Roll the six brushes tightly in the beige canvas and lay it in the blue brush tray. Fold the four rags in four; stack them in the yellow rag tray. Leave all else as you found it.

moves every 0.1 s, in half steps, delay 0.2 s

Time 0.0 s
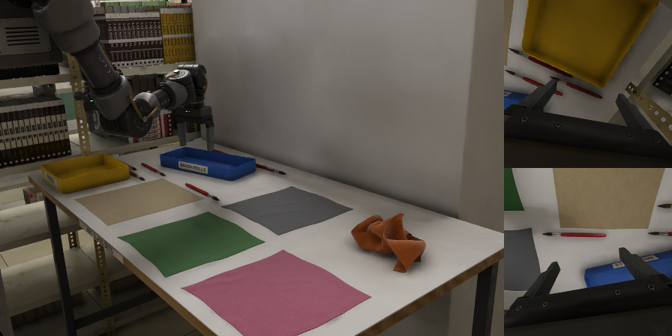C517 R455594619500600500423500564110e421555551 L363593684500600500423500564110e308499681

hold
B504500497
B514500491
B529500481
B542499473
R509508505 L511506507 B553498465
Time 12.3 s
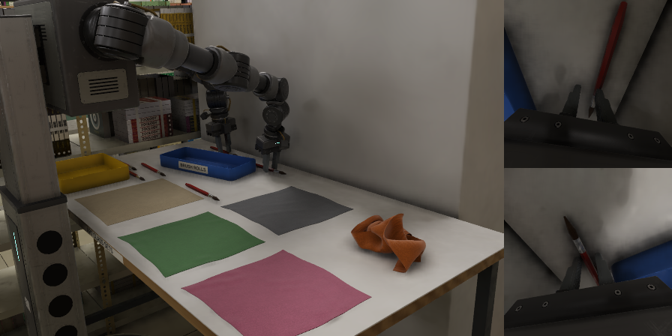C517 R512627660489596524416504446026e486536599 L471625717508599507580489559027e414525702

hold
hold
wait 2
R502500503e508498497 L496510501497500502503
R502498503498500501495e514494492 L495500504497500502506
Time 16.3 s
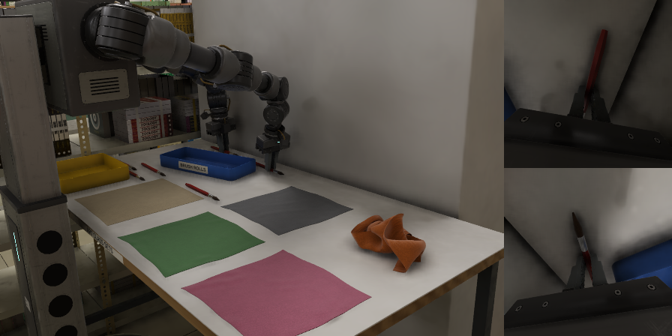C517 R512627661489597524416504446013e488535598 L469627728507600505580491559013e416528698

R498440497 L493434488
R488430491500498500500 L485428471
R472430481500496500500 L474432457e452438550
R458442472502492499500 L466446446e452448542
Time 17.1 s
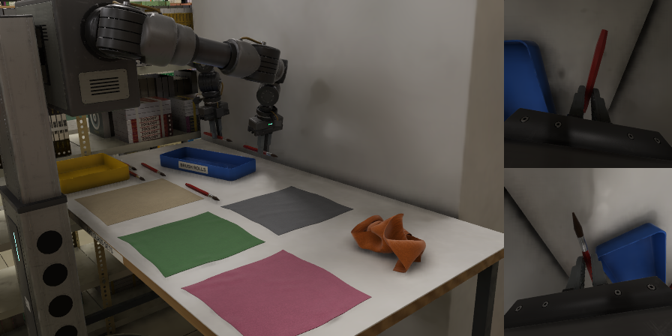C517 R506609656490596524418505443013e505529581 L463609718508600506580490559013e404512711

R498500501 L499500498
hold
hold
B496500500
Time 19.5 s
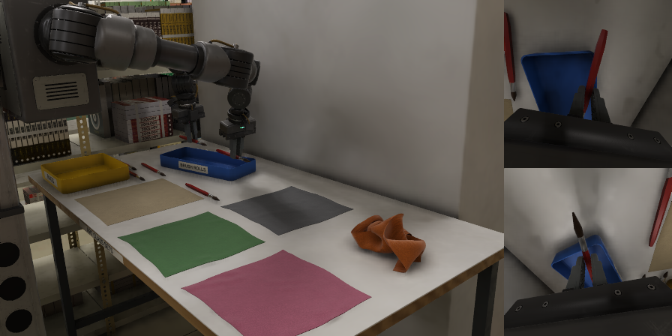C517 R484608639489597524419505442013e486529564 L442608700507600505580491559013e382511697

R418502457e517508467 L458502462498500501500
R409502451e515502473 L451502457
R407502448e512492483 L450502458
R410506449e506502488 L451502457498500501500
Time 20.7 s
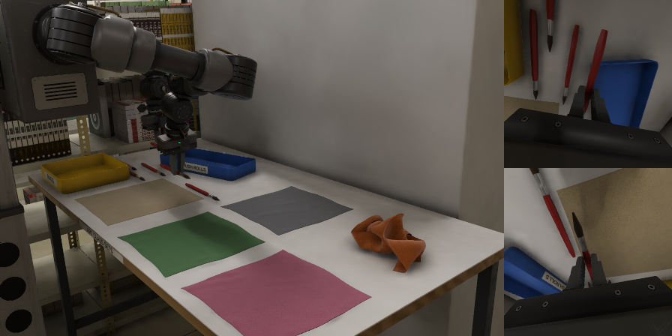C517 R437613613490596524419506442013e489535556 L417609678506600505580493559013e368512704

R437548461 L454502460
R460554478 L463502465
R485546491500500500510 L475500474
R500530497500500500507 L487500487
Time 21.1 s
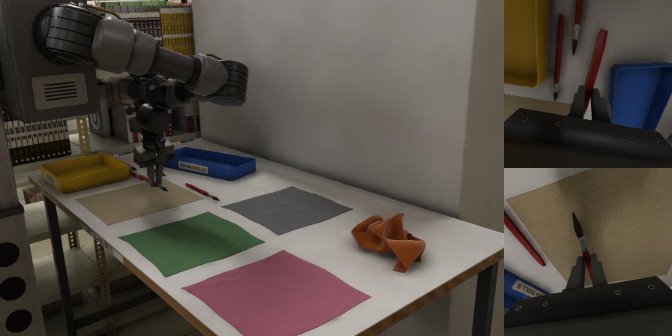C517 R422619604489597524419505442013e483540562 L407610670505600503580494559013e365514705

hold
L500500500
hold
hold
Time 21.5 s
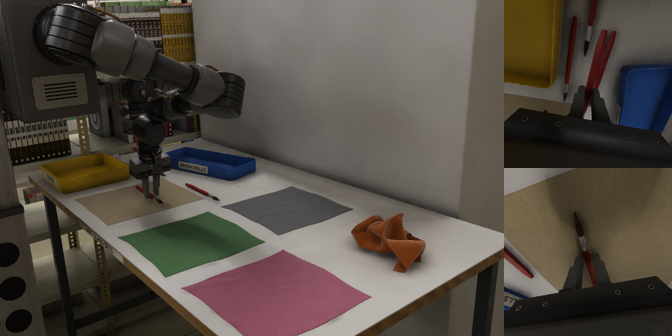C517 R420626603489597524419505442020e481546560 L404610666505600503580495559013e365515705

hold
hold
R500478500
R507456499500500500503
R531446504496500498500
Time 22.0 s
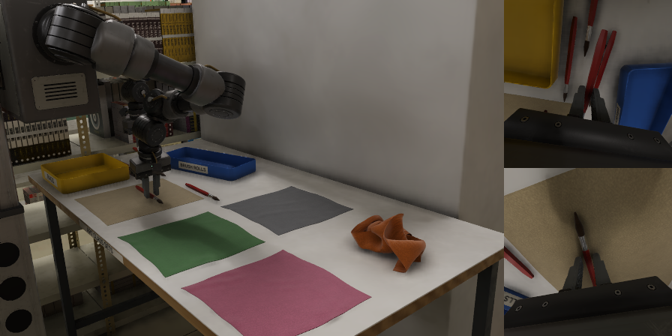C517 R420626603489597524419505442020e481546560 L404610666505600503580495559013e365515705

R561460506488500494504 L499500496
R585476512484500492500e526430505 L503502475
R597492514481500492503e525426506 L506504449
R601498516481500492500e518438504 L510506421
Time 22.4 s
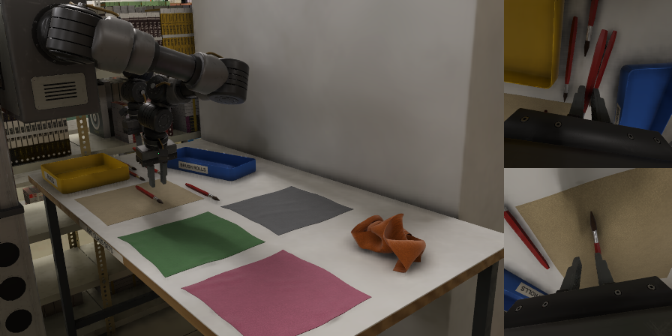C517 R428617604492598519419505442026e485537561 L404610666505600503580494559013e365515705

R599500514481500492503e511458501 L512506402502502499500e595512449
R598504515483500491500e505472504 L514506391e614498432
R591512513483500491500e499482508 L513506389e617498422
R562522508e495498509 L512506392500502500500e605508413
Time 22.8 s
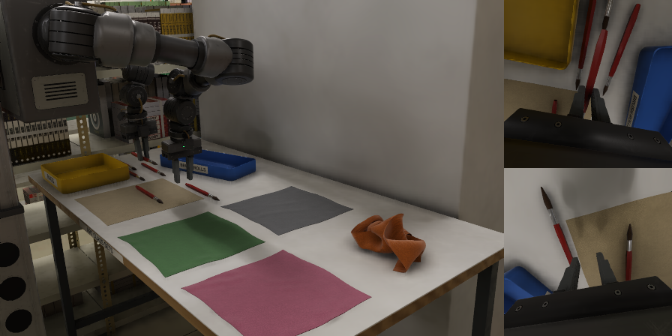C517 R447616607497600507419501441032e489526562 L406611650505600504581494559013e377517699

R528532504 L512508392500504500500e602506403
R504524502499500498500 L511508393e599496393
L512508392e588502389
L518522395500502500500e570522395
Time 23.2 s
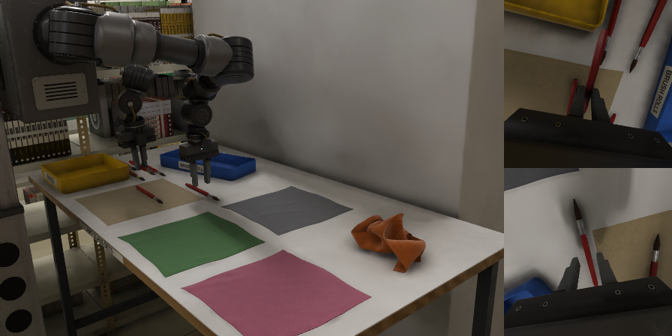C517 R458622608500600500419500441032e488525563 L409613626506600504582493557013e404517677

L520536408
R500500500 L521542433
L517536459
L509522483
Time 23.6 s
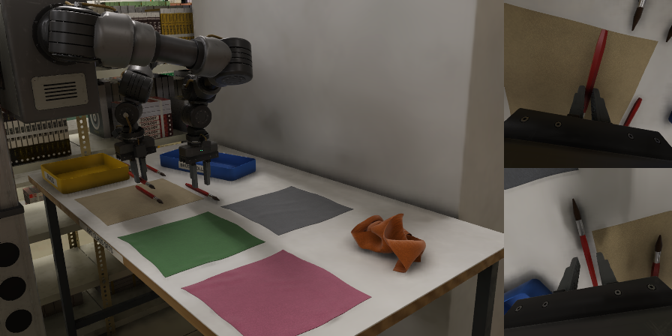C517 R458622608500600500419500441032e487525564 L412618609505600504582493557013e414521662

L504510495
hold
hold
L500498500
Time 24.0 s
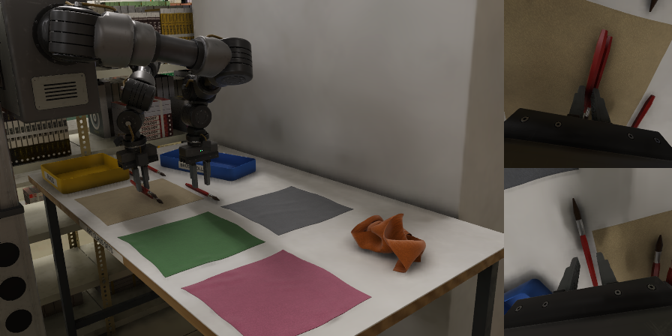C517 R458622608500600500419500441032e488525563 L414622605506600504582493557013e415526656

R500504500500500500497 L500500500
R500510500 L500506500
R500516500 L500510500
R500522500500500500495 L500512500
R501522502 L500508500
R501518502500500500496
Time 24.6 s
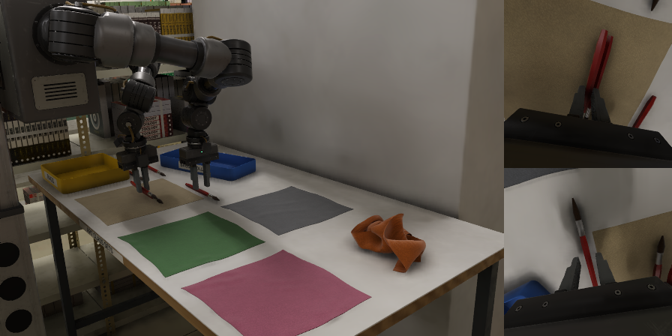C517 R458623608500600500419500441029e487527563 L414623605506600504582493557013e415527657

R500512500
hold
hold
hold
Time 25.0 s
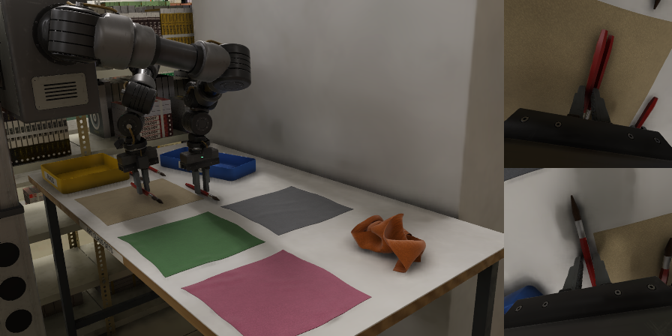C517 R458627608500600500419500441020e486529564 L414624605506600504582493557013e415528657

R500498500500500500495 L500500500500500500510
L500500500500500500507
R500500500500500500495
R500500500
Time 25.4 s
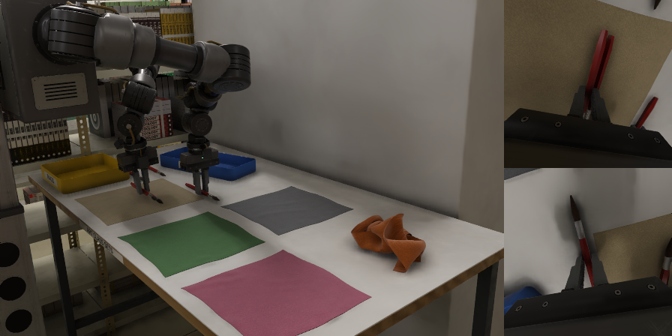C517 R458627608500600500419500441015e486529563 L414624605506600504582493557013e415528657

hold
hold
R500500500500500500496
R500500500500500500504
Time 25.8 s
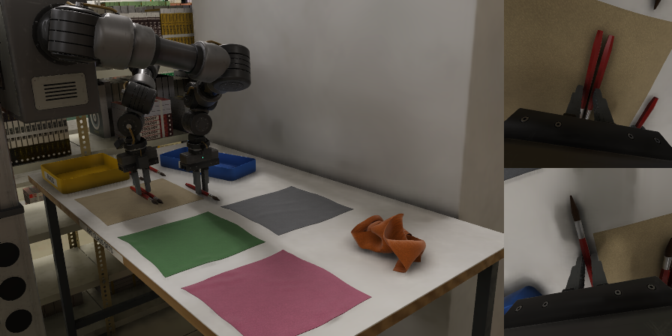C517 R458627608500600500419500441013e486529563 L414624605506600504582493557020e415528657

hold
hold
R500486500 L498476501
R500470500 L497452510
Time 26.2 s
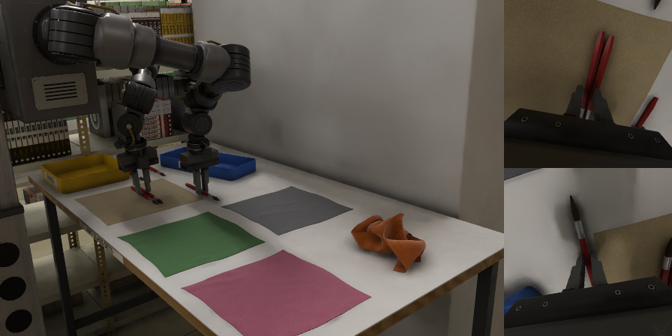C517 R458627608500600500419500441013e486529563 L414624605506600504582493557020e415528657

R500454500 L496444541
R497448500 L493458576500500503503
R497452500 L492474600
R494464502500500500500 L491484609497500502505
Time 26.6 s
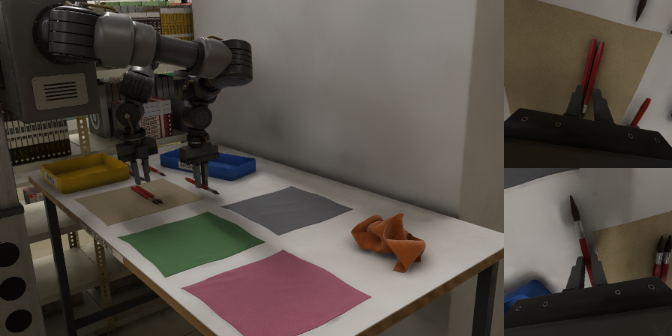C517 R458621608500600500419500441013e487526563 L413616610506600504582493556020e415522660

R476482498e497476512 L490490611497498502500e423470603
R452494494e485478529 L491490609
R423500489500502500500e473490541 L491490606500500503500
R406500487e466504544 L491490606498500504503
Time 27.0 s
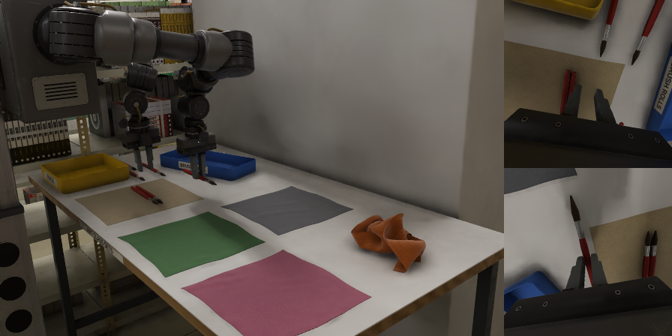C517 R455615608500600500419500441013e488521564 L412613631504600502582496557025e402516680

R395500485e456496557 L492490610
R396500487e448498560 L492490610
R397500488498502501500e443506560 L491490606498500501500
R395502485e437520556 L491496603497500502500
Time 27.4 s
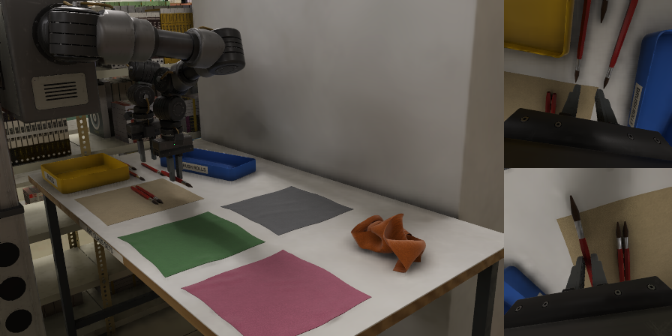C517 R437615606501600501418501442013e482520573 L410611652502600501582498557028e386510695

R398508486e435526553 L493524586
R409516487e433530547 L495552565498500501503
R440530491e452536527 L497564535
R475538497e476532508 L501552514
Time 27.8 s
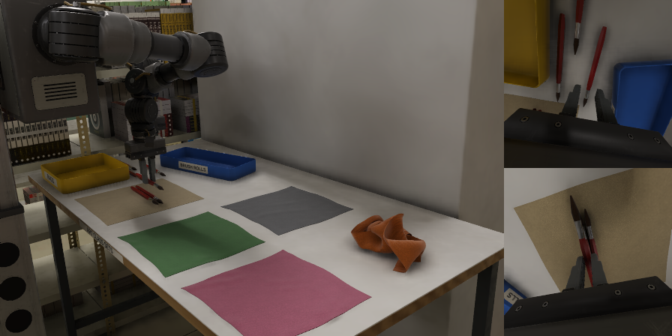C517 R417616603500600500418500443013e470522584 L409613671501600500582500557028e371508704

R496530498 L502532499
R502512499
hold
hold
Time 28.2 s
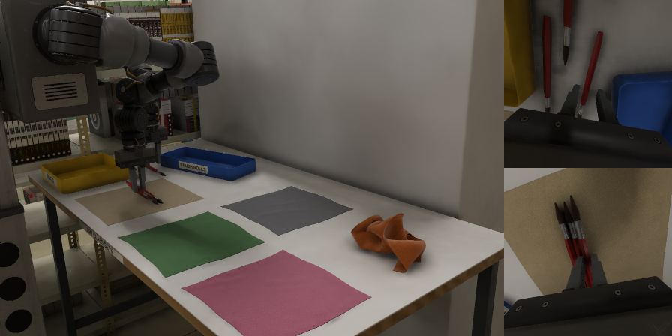C517 R411622603500600500418500443013e464528587 L409622674500600499582500557031e370515704

hold
hold
hold
hold
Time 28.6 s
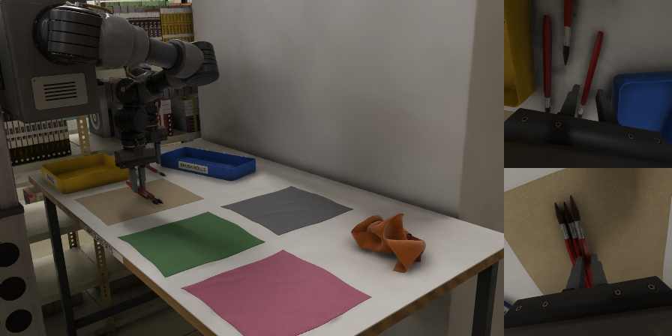C517 R411622603500600500418500443013e464528587 L408622674500600500582500557031e370515704

hold
R500500500
L500502500500500500497
R500504500 L500506500
R500510500 L500512500501500502495
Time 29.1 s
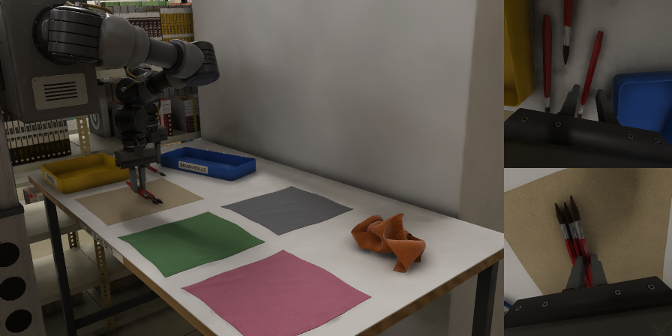C517 R411622602500600500418500443013e464528587 L408622674500600500582500557031e370515704

R500512500 L499520498
R500512500 L499524496500500500500
L499522496
R500502500502502499500 L502514499
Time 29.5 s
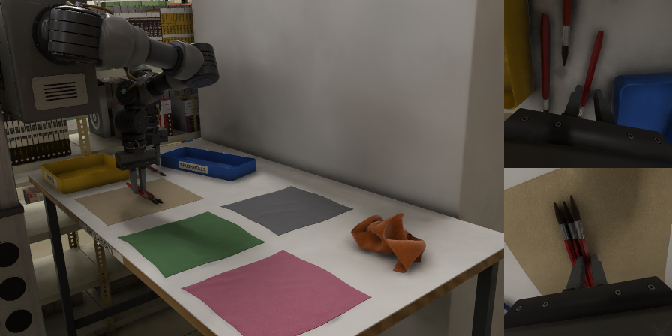C517 R411623603500600500418500443013e464529587 L409624674500600500582500557023e370516703

hold
R500500500500500500500 L499502498
hold
R500500500500500500510 L500500500500500500495
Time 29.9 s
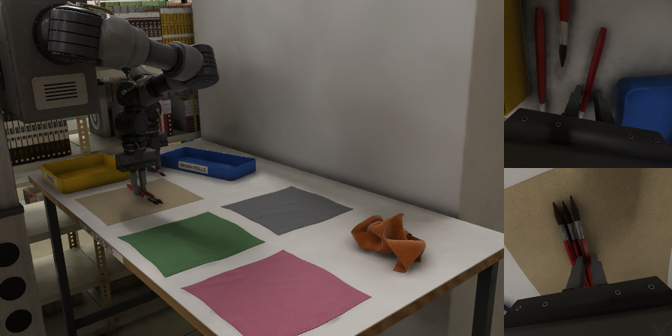C517 R411624603501600500417501444013e464530587 L409627674500600500582500557023e371519703

R499500498500500500507 L500500500
L500500500500500500495
L499500498500500500495
hold
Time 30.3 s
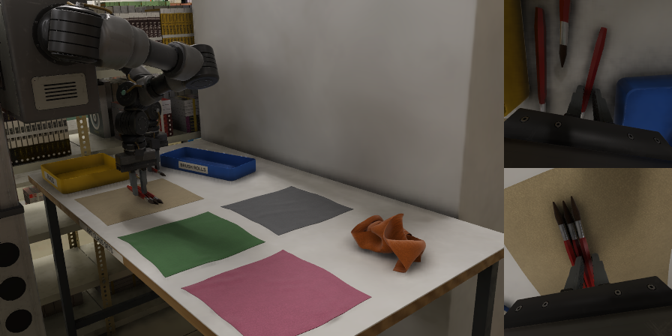C517 R411624603500600500418500443023e464530587 L409627674500600500582500557018e370519703

L500500500500500500496
hold
L500500500500500500496
L500500500500500500504
hold
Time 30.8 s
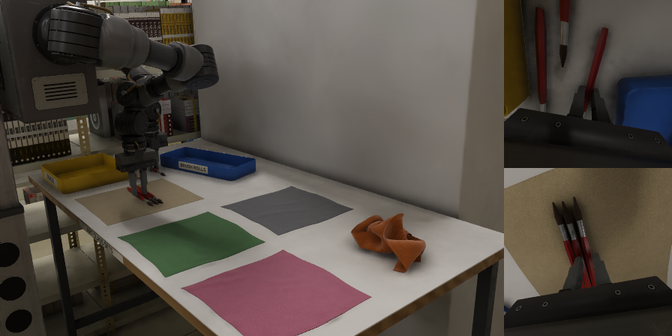C517 R411624603500600500418500443020e464530587 L408627674500600500582500557013e370519703

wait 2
R503474498 L500474500
R510452497500500500504 L500446497
R541444494 L502422483
R570456489500498500509e558444467 L502420460
R597470485e572446449 L509444430
R606482486500498500504e572458439 L512474405
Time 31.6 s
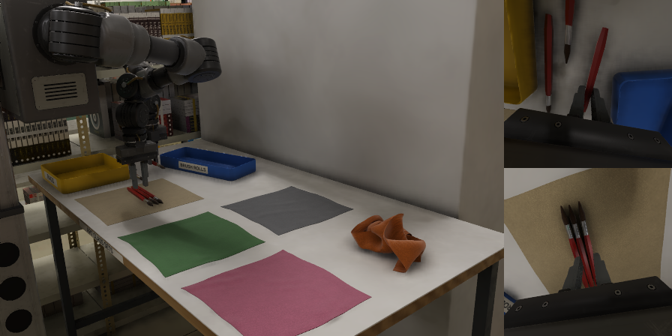C517 R416616602501600500418500443029e470522584 L408617672501600500582500557013e370511704

R609488487500498500500e573472428 L514498391
R610488488500498500505e568470427 L514502388
R604488488500498500500 L513502389500500500500e589512439
R601488487500498500500 L510502389
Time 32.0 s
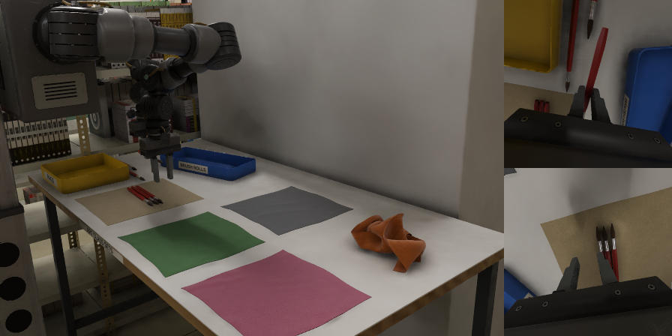C517 R434613599501600500419500442033e481516575 L410611656500600500582500557013e380510699

R583490489 L513500389
R562494492 L513502389
R532496495 L513502389
R510498500500500500503 L511504390
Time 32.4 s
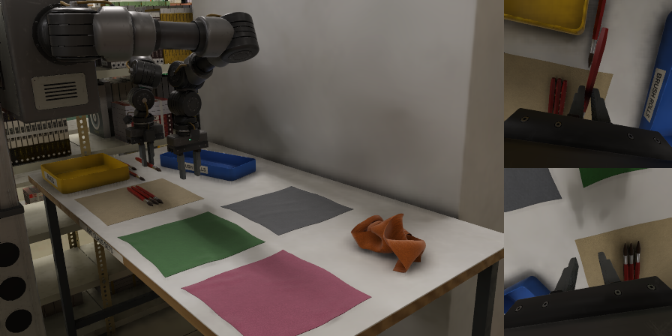C517 R453610597500600500419500441038e491511561 L413612635500600500582500557013e397513685

L510516396
L509530407500502500500e550534411
L507542441e527536441
L503544475
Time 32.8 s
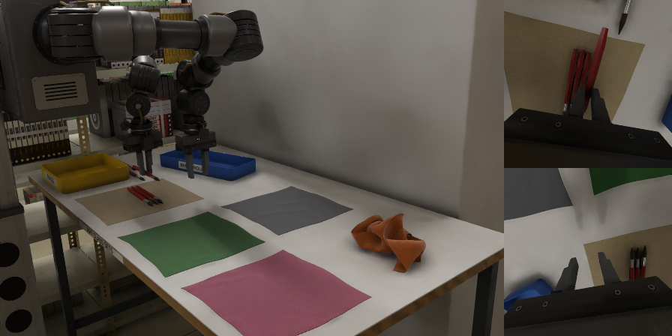C517 R457610597500600500419500441039e493510558 L415613613500600500582500557013e411518668

L500530500
hold
hold
hold
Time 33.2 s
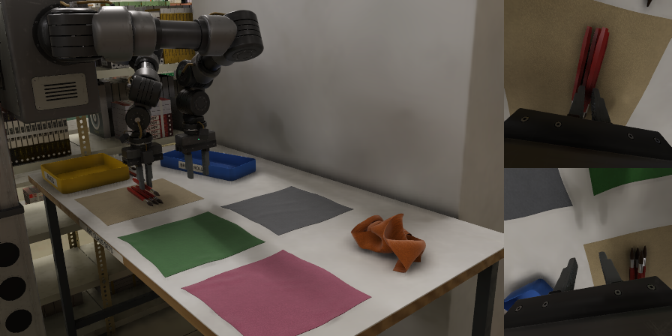C517 R457610597500600500419500441041e493510558 L416621605500600500582500557013e414525660

hold
hold
L500506500
L500512500
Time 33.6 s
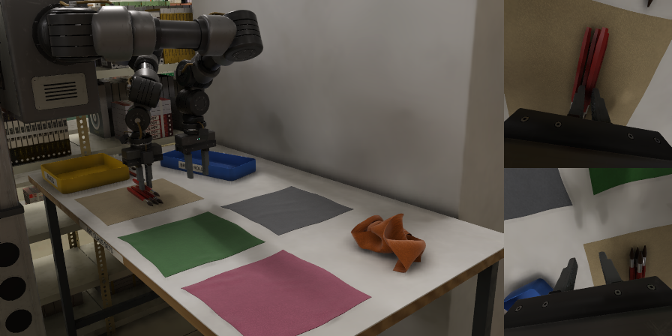C517 R457610597500600500419500441041e493510558 L416621606500600500582500557013e414525660

L500516500
L500514500
L500510500
L500504500500500500510
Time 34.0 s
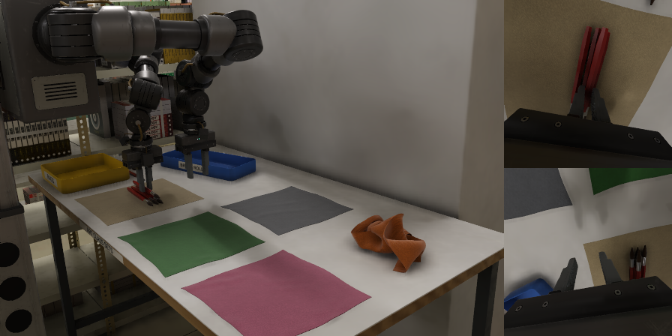C517 R457610597500600500419500441041e493510558 L416623606500600500582500557013e414526660

L500500500500500500507
hold
hold
hold
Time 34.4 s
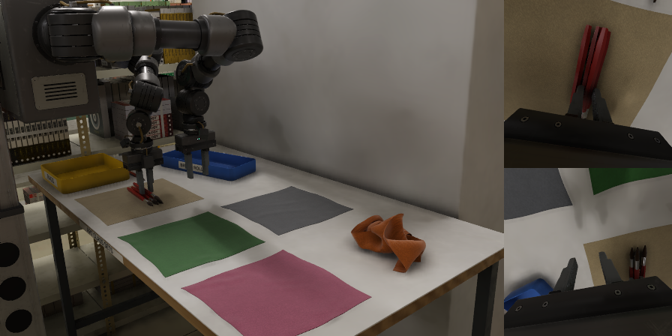C517 R457610597500600500419500441041e493510558 L416624606500600500582500557022e413527660

hold
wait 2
L498474501
L496448505
L490436533498498501500
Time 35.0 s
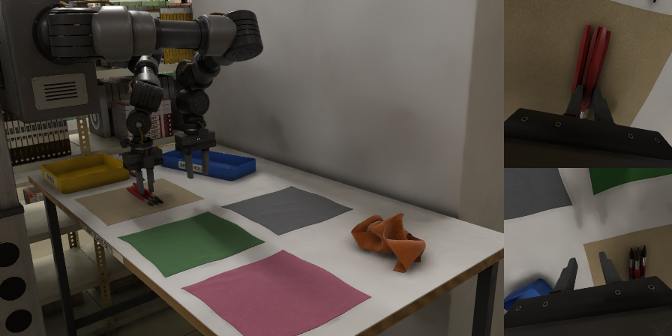C517 R457610597500600500419500441041e493510558 L416624606500600500582500557020e413527660

L478446563498498504500
L469464590496498505500
L464482604496498505500e432468598
L463494609496498505500
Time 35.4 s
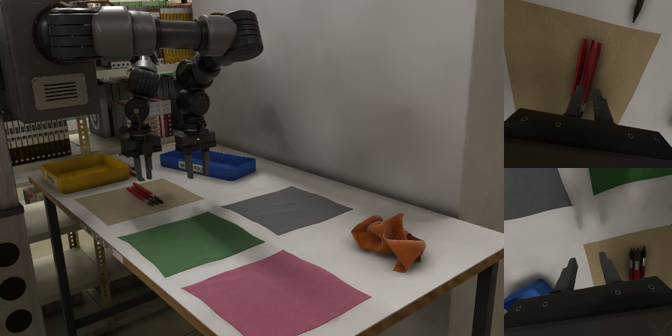C517 R457610596500600500419500441041e493510558 L413613613499600499582501557020e409517671

L464496607496498505500
L464494604496498505500
L464496604496498505500
L463504605496498505500
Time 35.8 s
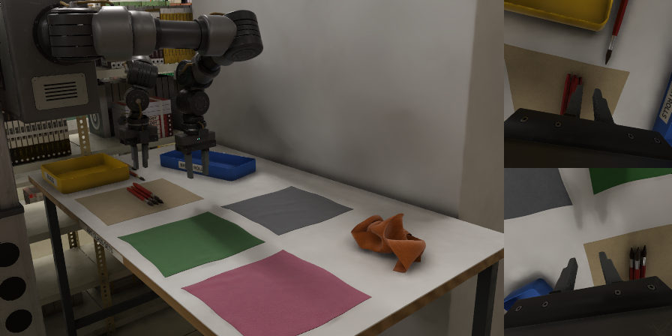C517 R457610597500600500419500441041e493510558 L407611632496600497581505558020e396514686

L465516595496498505500e414496552
L475532562e446508529
L490540526
L497530502
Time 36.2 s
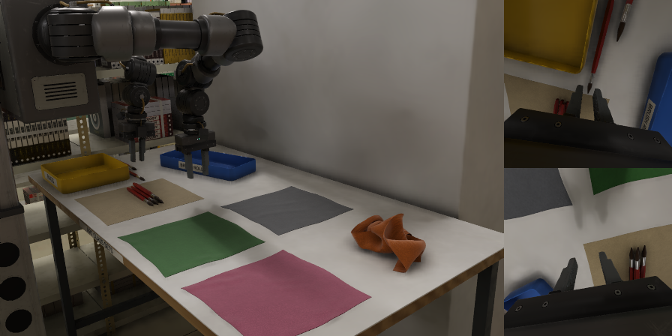C517 R457610597500600500419500441041e493510558 L399613654492599494580510559020e375512701

hold
hold
hold
L499506498
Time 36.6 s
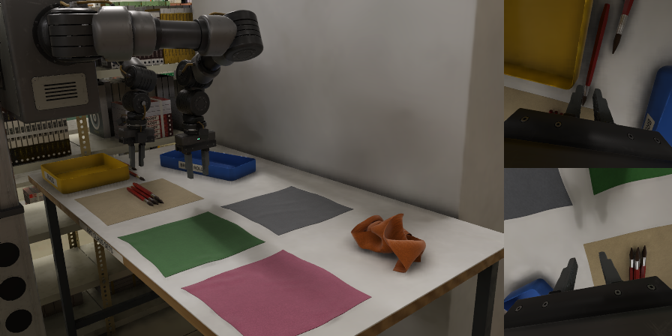C517 R457610597500600500419500441041e493510558 L399618656492599494580510559020e374515701

L499516498
L499524498
L499528498
L499530498
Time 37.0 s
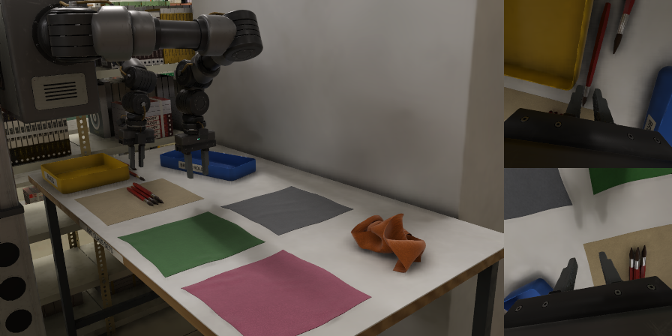C517 R457610597500600500419500441041e493510558 L398619655492599494580510559020e374516701

L496530498
L496524498
L499518498
hold
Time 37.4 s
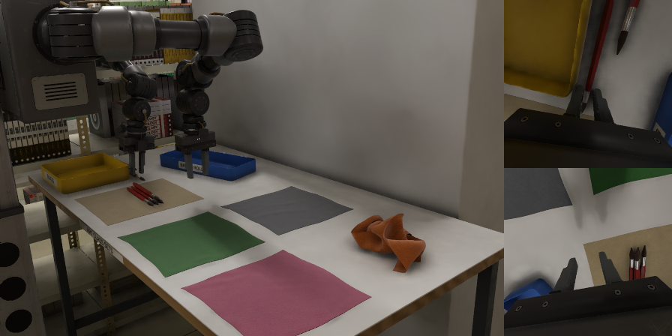C517 R457610597500600500419500441041e493510558 L398625655492599494580510559020e374521700

hold
hold
L500500500500500500495
hold
hold
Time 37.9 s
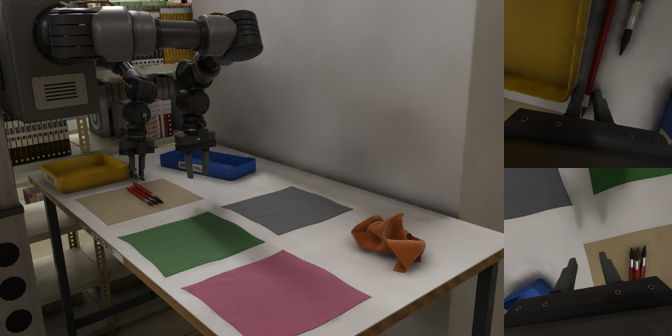C517 R457610597500600500419500441041e493510558 L398627655492599494580510559020e374523700

L500500500500500500495
hold
L500500500500500500496
hold
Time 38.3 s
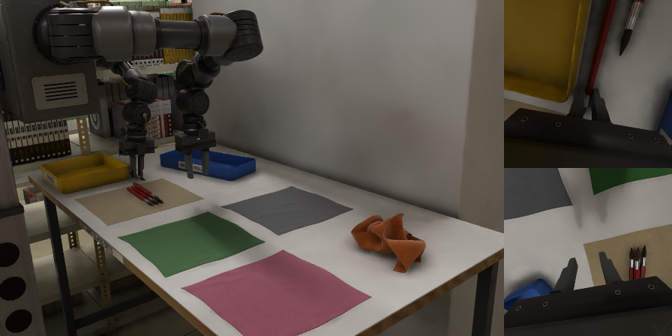C517 R457610597500600500419500441041e493510558 L398627655492599494580510559013e374523700

L500500500500500500496
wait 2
L503474500
L504446499
L509418495
L512412483e519434498
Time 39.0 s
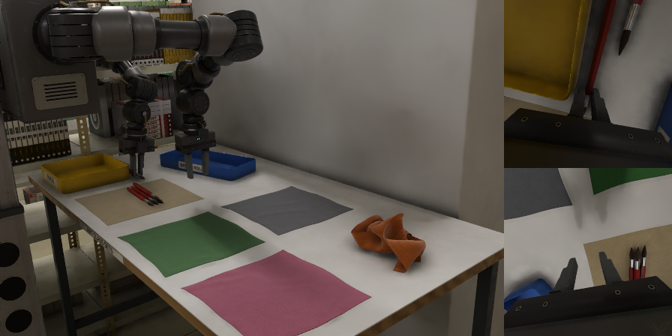C517 R457610597500600500419500441041e493510558 L398624655492600494580510559013e374522700

L522432453e548452478
L527464421500502500500e575480457
L531490400
L533500396502502499500
